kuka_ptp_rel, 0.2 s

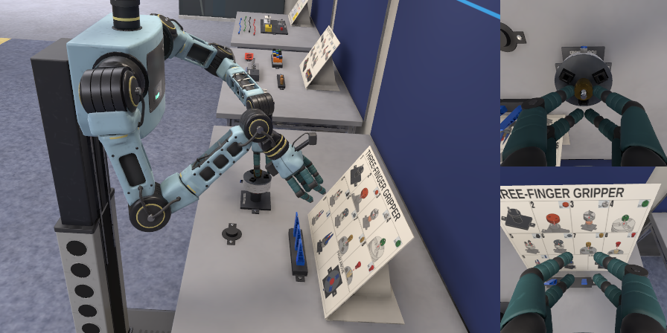R joints 7 2 -17 125 -8 -90 106, 519 -152 261, 69 0 -73, 0 -100 0, 28, tips 19 -22 131, 19 22 131, -19 22 131, -19 -22 131. L joints 53 48 -80 114 54 -81 -25, 411 159 124, 12 0 -99, 2 100 0, 22, tips 19 19 131, 19 -19 131, -19 -7 128, -19 9 128. Torso joints 872. Base. Camera 341 -1059 837, 2 87 -50, 100 1 6

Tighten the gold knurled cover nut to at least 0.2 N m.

R: GRIP(27.8)
L: PTP_REL {A1 2.06, A2 0.86, A3 -2.16, A4 -0.13, A5 3.65, A6 3.45, A7 -25.60}
L: GRIP(6.7)
L: SET_thumb({thumb_x 0.1, thumb_y 1.0, thumb_z 1.0})
L: SET_index({index_x 0.0, index_y -1.1, index_z 1.0})
L: SET_middle({middle_x 0.0, middle_y -1.2, middle_z 1.0})
L: SET_ring({ring_x 0.0, ring_y 1.4, ring_z 0.8})
